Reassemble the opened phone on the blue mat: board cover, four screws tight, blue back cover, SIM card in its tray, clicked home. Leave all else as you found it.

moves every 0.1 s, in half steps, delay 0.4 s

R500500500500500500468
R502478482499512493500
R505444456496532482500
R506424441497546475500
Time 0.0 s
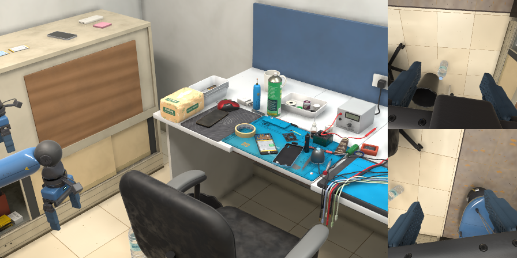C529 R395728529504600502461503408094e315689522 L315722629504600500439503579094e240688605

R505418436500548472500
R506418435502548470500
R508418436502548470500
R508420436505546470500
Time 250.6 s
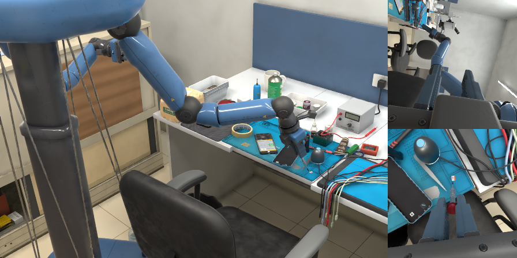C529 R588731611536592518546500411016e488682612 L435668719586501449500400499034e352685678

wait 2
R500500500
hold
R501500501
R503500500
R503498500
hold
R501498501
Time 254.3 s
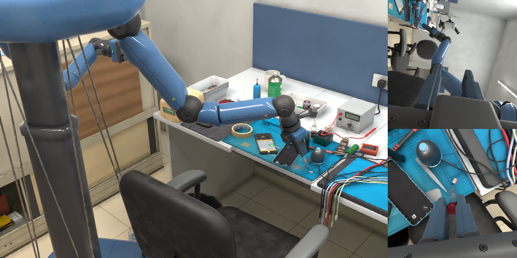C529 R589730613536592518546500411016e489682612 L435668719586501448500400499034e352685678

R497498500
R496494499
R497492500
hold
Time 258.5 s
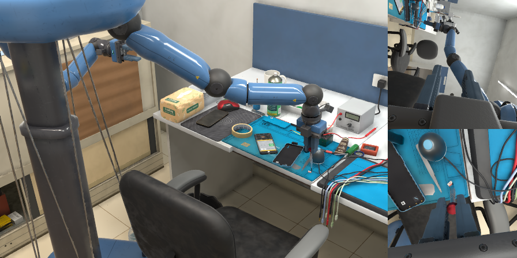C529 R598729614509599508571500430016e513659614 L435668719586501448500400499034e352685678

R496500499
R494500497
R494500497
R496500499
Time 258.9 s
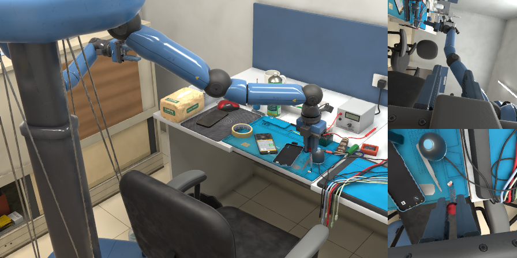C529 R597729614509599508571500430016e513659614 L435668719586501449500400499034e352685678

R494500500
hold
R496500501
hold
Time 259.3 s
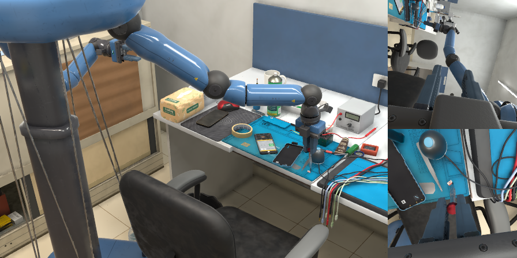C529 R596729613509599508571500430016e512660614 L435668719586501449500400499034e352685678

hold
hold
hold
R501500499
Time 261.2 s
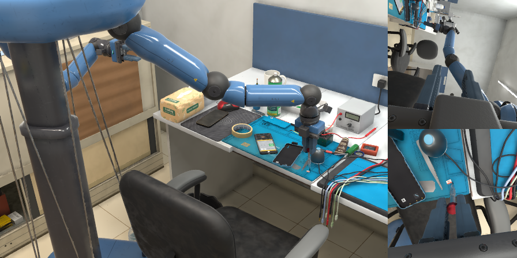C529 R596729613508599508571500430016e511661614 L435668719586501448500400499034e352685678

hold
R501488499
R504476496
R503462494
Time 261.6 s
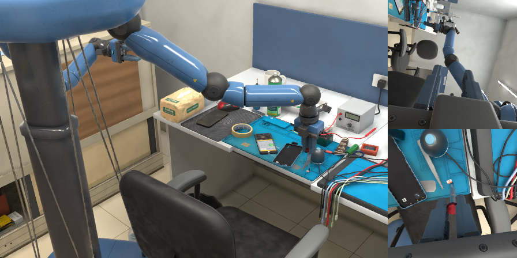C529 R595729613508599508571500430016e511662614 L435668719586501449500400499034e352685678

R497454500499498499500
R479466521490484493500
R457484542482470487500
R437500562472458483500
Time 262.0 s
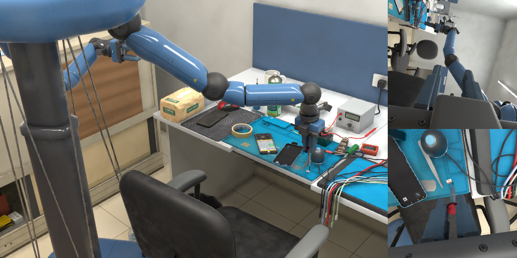C529 R596726613508599508571500430016e511661614 L435668719586501448500400499034e352685678

R424510571466450480500
R421518577461448483500
R423518576458448485500
R423516573456448487500
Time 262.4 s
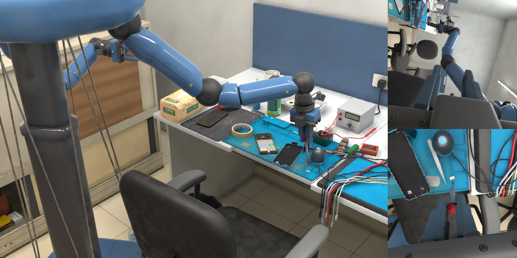C529 R590719618515599501580488442016e499675620 L435668719586501448500400499034e352685678

R420516573453450490500
R420516576451454492500
R422514574451456495500
R423514576448458498500
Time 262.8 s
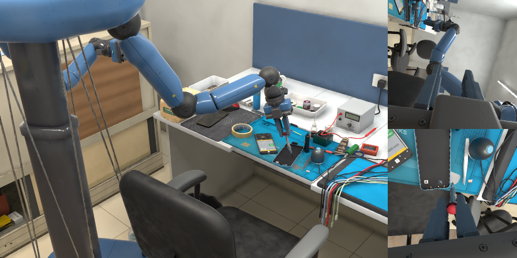C529 R573723635532593480592465484016e476688629 L435668719586501448500400499034e352685678

R423514576445460501500
R423512573445462504500
R424512571445466507500
R431516564450472507500
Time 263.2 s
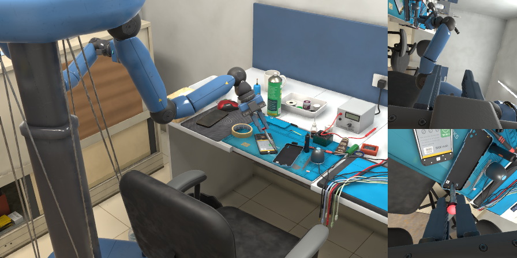C529 R555726651547579461588463531016e460693633 L435668719586501448500400499034e352685678

R443524556456478507500
R466538534473488504500
R489546511
R499544499
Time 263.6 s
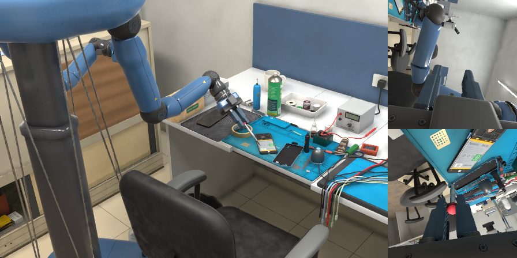C529 R538729668558561446574487566016e454693638 L435668719586501448500400499034e352685678

R500532497501500501500
R500516500
hold
hold
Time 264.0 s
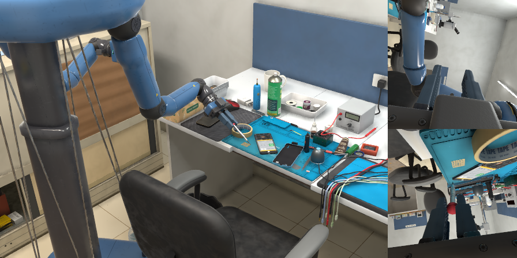C529 R532737674562552441569500572016e454692642 L435668719586501449500400499034e352685678

R500500500
R500500500501500501509
R496510504508500509500
R493522507518500519500
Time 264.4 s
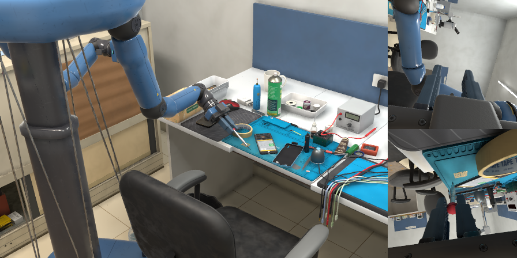C529 R532740674561553441569500572016e454692642 L435668719586501449500400499034e352685678

R491528508522500523500
R493526507524500524509
R493526504524500524500
R491526506522500523500
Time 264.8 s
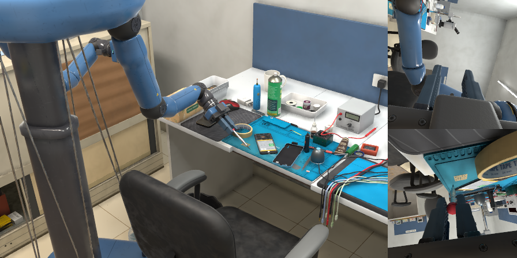C529 R531743675558561445569500572017e454692641 L435668719586501449500400499034e352685678

R494524506522500523500
R496524504521500521500
R496516504513500513500
R497506503504500504500
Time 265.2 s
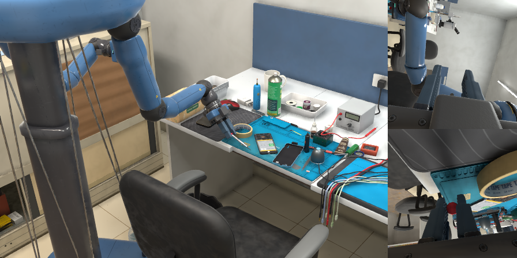C529 R529749676545578457569500572017e455693638 L435668719586501448500400499034e352685678

hold
R500500500
hold
hold
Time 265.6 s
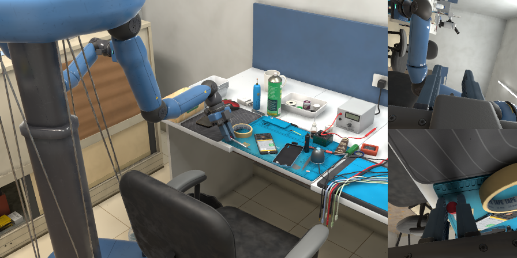C529 R529752677536587466569500572017e455693637 L435668719586501448500400499034e352685678

R501500499500500500510
hold
hold
R500500500
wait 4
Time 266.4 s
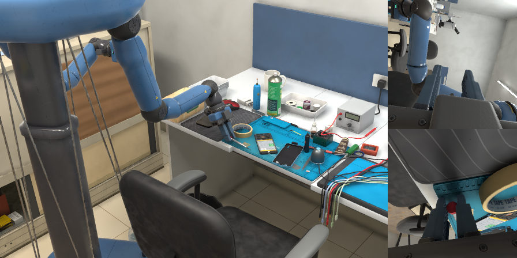C529 R529752677536587466569500572026e456693637 L435668719586501449500400499034e352685678

R500494500
R499480499
R500468500
R500466500
R500472500
R499486499
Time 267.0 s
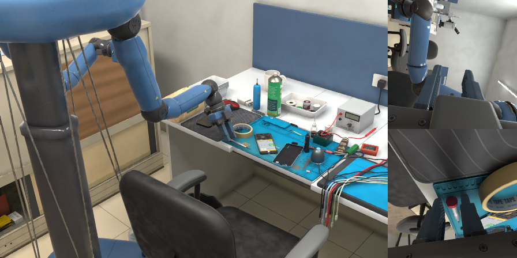C529 R529750677536587466569500572027e455693637 L435668719586501448500400499034e352685678

hold
hold
hold
R536500476527518493540
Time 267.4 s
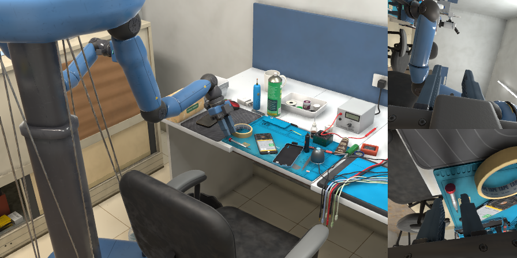C529 R529745677536587466569500572027e455693637 L435668719586501448500400499034e352685678

R570498454554536486540
R581496443562544486540
R580496444562546489540
R581496446562546495540
R580494447562546501540
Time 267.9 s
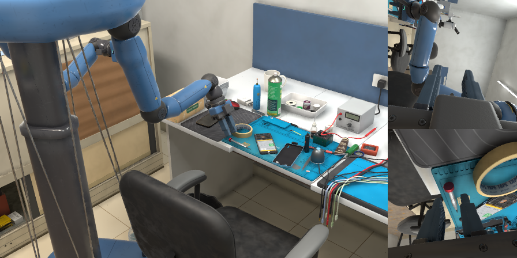C529 R534745674536589474575488564027e455694632 L435668719586501448500400499034e352685678

R580494447564546505540
R580492447562544509500
R578492446561544516500
R578492446562542520500
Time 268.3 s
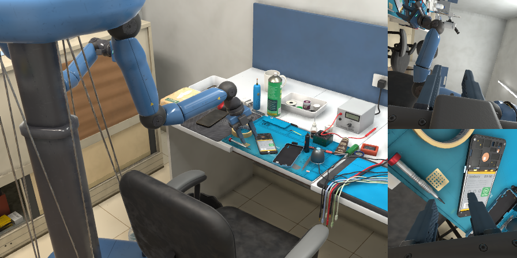C529 R552744662538593505590462522061e457694626 L435668719586501448500400499034e352685678

R577490447562540526500
R571488450556536529500
R543492469534520517500
R513496490510506504500
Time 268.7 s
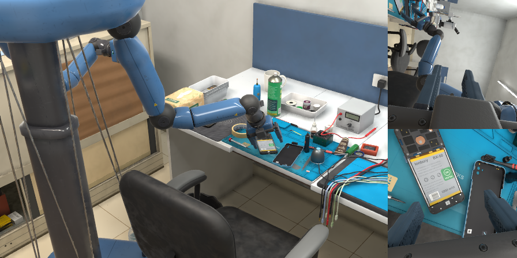C529 R569743650536586536592473473094e471691621 L435668719586501449500400499034e352685678

hold
R497498503
R499500501500500500500
hold
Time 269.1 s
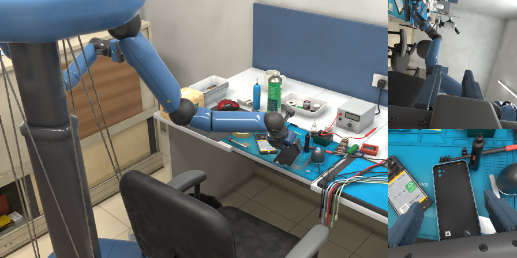C529 R581741641532576556586501450094e483685615 L436668719586501449501400499034e352685678

R501504499500500500493
R500518500
R499534499497500500500
R499536499
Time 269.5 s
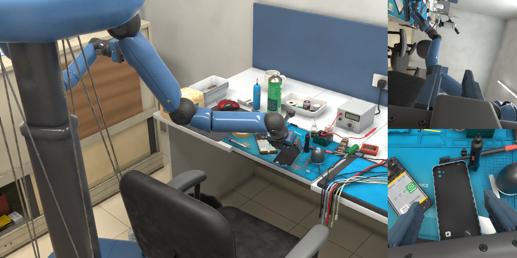C529 R581741641533576556586500450094e483685615 L435668719586501449500400499034e352685678

R500532500
R500526500
R499520499
R499510499
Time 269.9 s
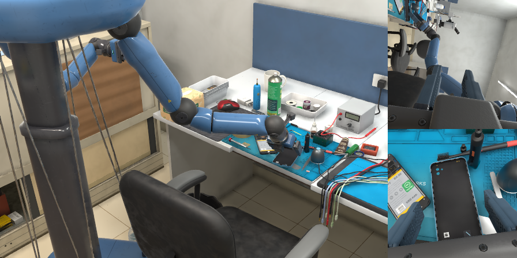C529 R581746641532577555586500450088e484684615 L435668719586501448500400499034e352685678

hold
R500500500
R500500500
hold
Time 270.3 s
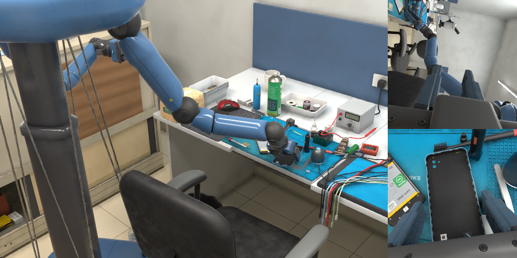C529 R581752641532577555586500450087e486684615 L435668719586501449500400499034e352685678

hold
R500498500500500500497
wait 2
R500500500500500500497
hold
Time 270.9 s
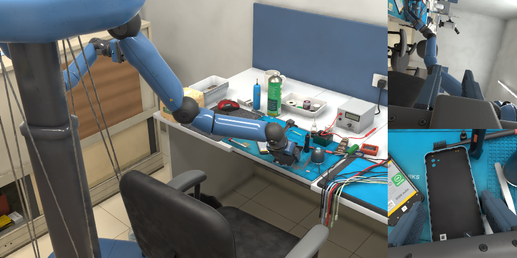C529 R581752641532577555586499450087e486684615 L435668719586501449500400499034e352685678

R500500500500500500497
hold
R499500499500500500497
hold
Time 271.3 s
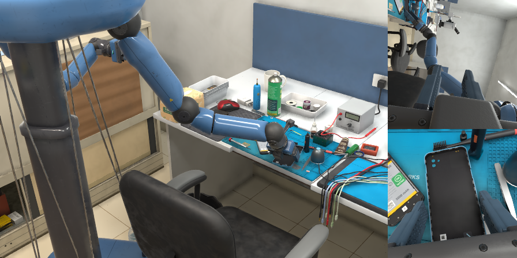C529 R581752641532577555586499450081e486684615 L435668719586501449500400499034e352685678

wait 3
R499486499
R496472496
R493458493
R486450497500496500500
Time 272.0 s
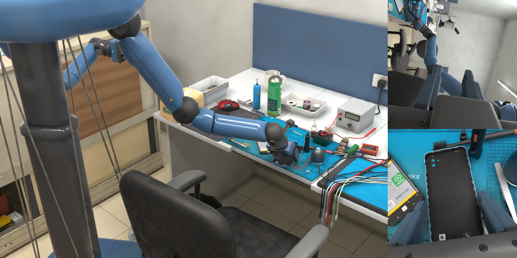C529 R581752641532577555586499450077e486684615 L435668719586501449500400499034e352685678

R466452519497482497500
R443462542496468493500
R426470559497456491500
R416472568497450491500
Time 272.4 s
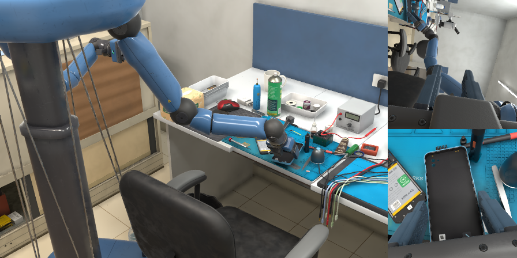C529 R580745640532577555586499450077e482686615 L435668719586501448500400499034e352685678

R414474573499448490500
R413476574500446489500
R413474574504446487500
R413474571506448486500
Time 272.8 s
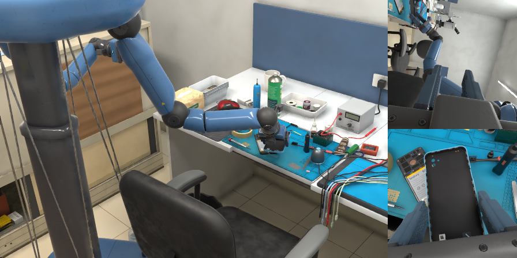C529 R567737650521577560596493474077e473690618 L435668719586501448500400499034e352685678

R413474571507448487500
R412474573510448487500
R413472571511450486500
R413472571514450486500
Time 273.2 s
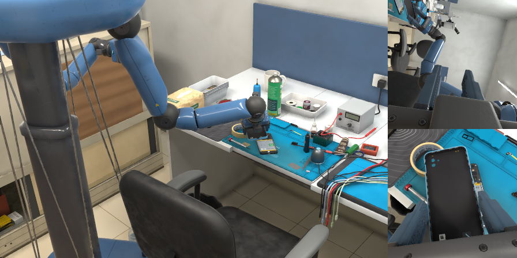C529 R548731666504576565598484513077e465693621 L435668719586501448500400499034e352685678

R413472571517450486500
R413472571517450486500
R414472570519452485500
R414472570521452485500 L501506501497498500540
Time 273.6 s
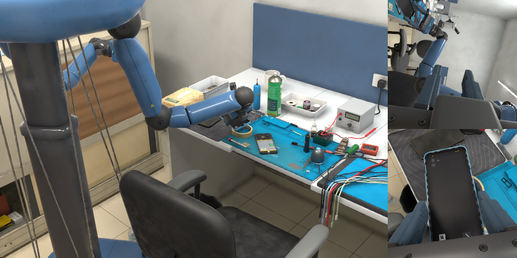C529 R528725681487572568584472547077e459694624 L435668719586501448500400499034e352685678

R414470570526454486500 L513540507483488508540
R414470570527456488500 L524576513466476517540
R414470570528456486500 L530592516459472518540
R413470571530456485500 L528592517457472517540
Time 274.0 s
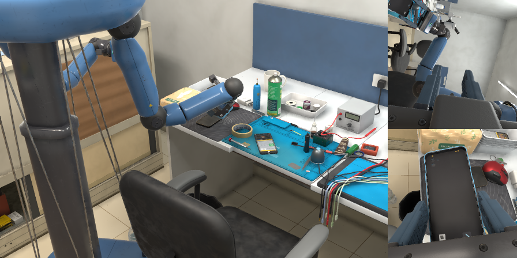C529 R509719696469566569558456569077e455695626 L435668719586501449500400499034e352685678

R416470571531458486500 L528592517457470517535
R422472566531462489500 L528594517456470515500
R452482539521478493500 L527594519455470511500
R484494513 L525586517459472507500
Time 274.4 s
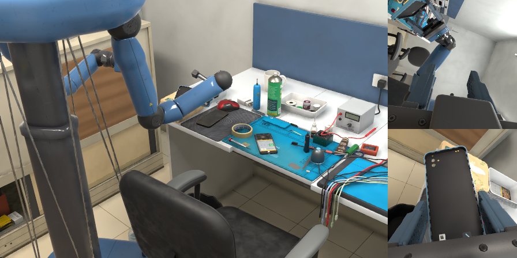C529 R490713712453557567527437572077e453695629 L441684722593499464509404525066e350689671

L514554509476482504500
L504518501491494503500
hold
hold
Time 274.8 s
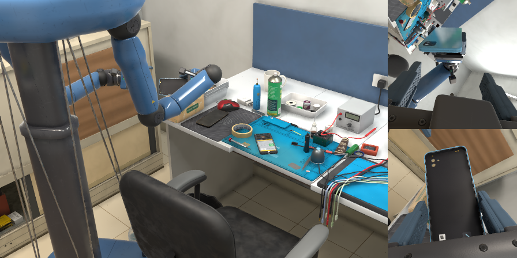C529 R477708722442549565507423564077e453694631 L447705726599500485508419558093e350691666

hold
hold
L500498500
L500496500
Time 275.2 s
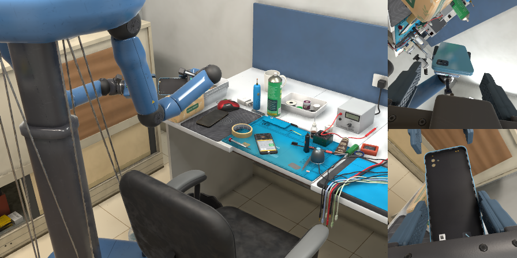C529 R477708722442549565507423564077e453694631 L448710727600500490507424564093e350691666

hold
hold
hold
L520500497501502499500
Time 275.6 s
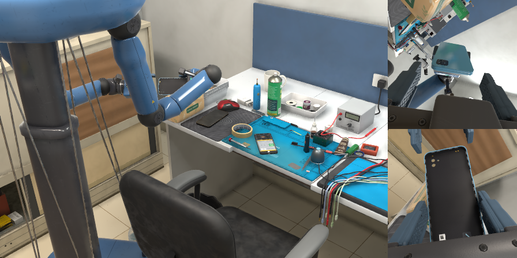C529 R477708722442549565507423564077e453694631 L448709727600500490507424564093e350691666

L538500496500502497500
L544500496500502497500
L542502495
L534500495
L523498497
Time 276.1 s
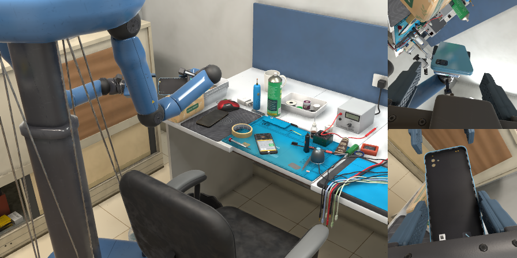C529 R477708722442549565507423564077e453694631 L451709727599499489506423564093e352690667

L511500497
hold
hold
L499500501500500500497
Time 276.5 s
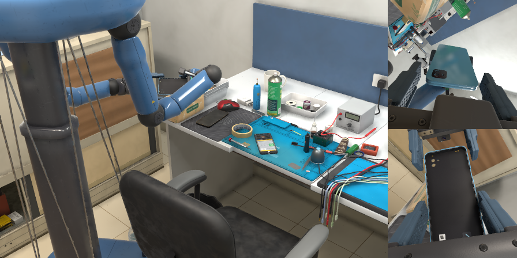C529 R477708722442549565507423564077e453694631 L459709726599499489506423564093e356688670

hold
L500498500
L500498500500500500497
hold
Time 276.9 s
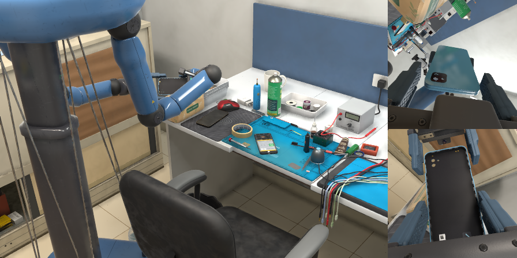C529 R477708722442549565507423564077e453694631 L460710726599499489506423564093e357688670

L499500499500500500497
hold
L500500500500500500497
hold
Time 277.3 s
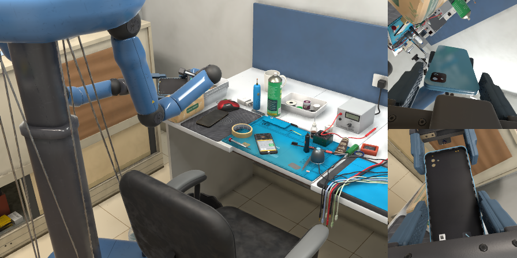C529 R477708722442549565507423564077e453694631 L460709726599499489506423564087e357688670

L500498500500500500497
hold
L500500500500500500497
hold
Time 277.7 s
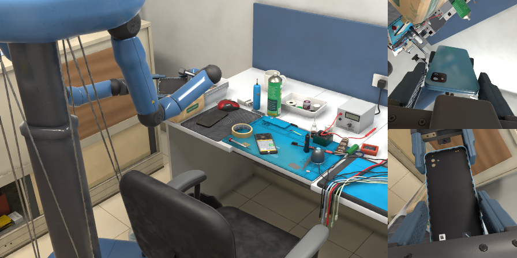C529 R477708722442549565507423564077e453694631 L460709726599499489506423564081e357688670

R499498501 L499500499500500500497
hold
hold
L501500499
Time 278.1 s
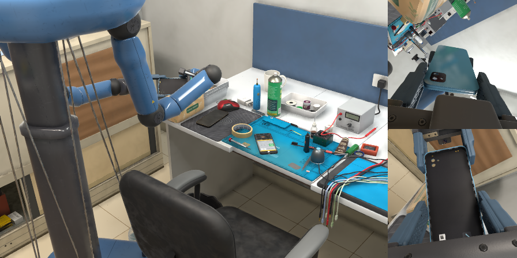C529 R477708722442549565507423564077e453694631 L460709726599498489506423564077e357688670

hold
hold
R500500500500500500517
hold
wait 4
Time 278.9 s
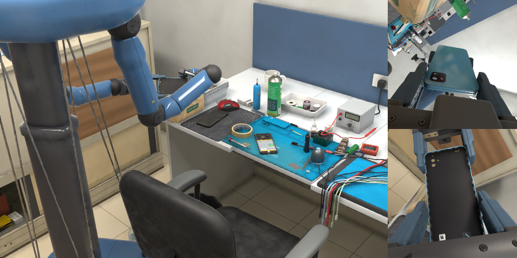C529 R477708722442549565507423564077e453694631 L460709726599498489506423564076e357688670

R499490490
R496476473
R493466459
R493462456
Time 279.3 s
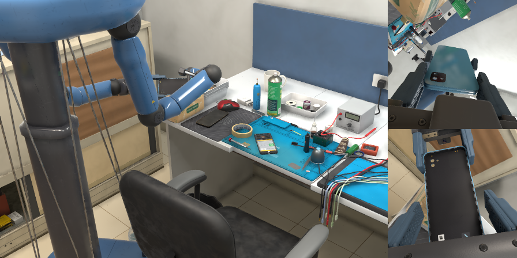C529 R477708723442549565507423564094e453694631 L460709726599498489506423564076e357688670

R495472466
R499488484
R500496497
hold
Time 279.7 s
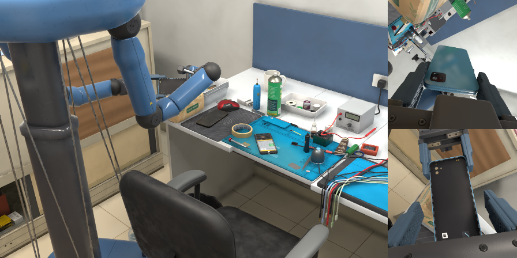C529 R476702715442549565507423564094e451695628 L460709726599499488506423564076e357688670

hold
R469500503 L499500499456502504500
R442498504500502497500 L499500499414502509500
R456498501 L500498500399502512500
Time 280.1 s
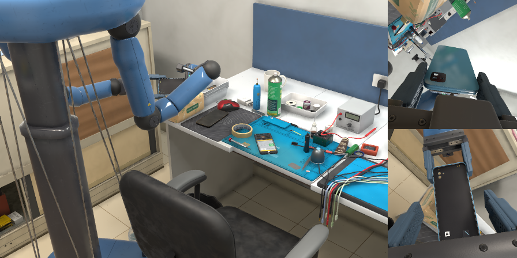C529 R476700713442549565507423564094e450695627 L460709726599499489506423564076e357688670

L499498499398502513500
L500500500398502513500
L501500501397500512500
L501500501397500512500
